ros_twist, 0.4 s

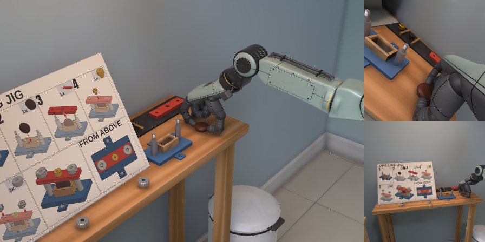R 369 -453 0, 0 0 -100, 54 -84 0, 19, tips 23 29 129, 23 83 130, 8 52 79, -14 50 71. Base. Camera 945 727 801, -34 -79 -51, -92 40 0

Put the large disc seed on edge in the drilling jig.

twist: {linear: {x: 0.028, y: 0.011, z: 0.080}, angular: {x: 0.00, y: 0.00, z: 0.04}}
gripper: {position: 0.005}
thumb: {thumb_x: 0.000, thumb_y: 0.000, thumb_z: 0.000}
index: {index_x: 0.000, index_y: 0.000, index_z: 0.000}
middle: {middle_x: 0.000, middle_y: 0.003, middle_z: -0.004}
ring: {ring_x: 0.000, ring_y: 0.004, ring_z: -0.009}
cmd_vel: {linear: {x: 0.000, y: 0.000}, angular: {z: 0.000}}
